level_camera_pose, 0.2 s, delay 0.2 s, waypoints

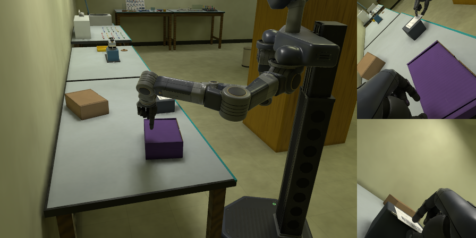R 0 597 1651, -79 57 -23, -55 -82 -16, 6, tips 15 32 124, 15 62 125, 7 44 74, -10 40 66, -21 39 60. L -98 526 1109, 0 100 0, 13 0 -99, 12, tips 15 -27 124, 16 -66 125, 6 -43 74, -10 -41 66, -21 -39 60. Base. Camera 677, 1 41 91, 100 -2 0
R500649663421557477445418484006t500500500i500500500m500500500r500500500l500500500 L476632527500600500513500401012t500500500i500500500m500500500r500500500l500500500 B500500500

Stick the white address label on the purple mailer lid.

R500649663422558477445418483000t500512500i501493501l501500500 L475632527500600500512500401013
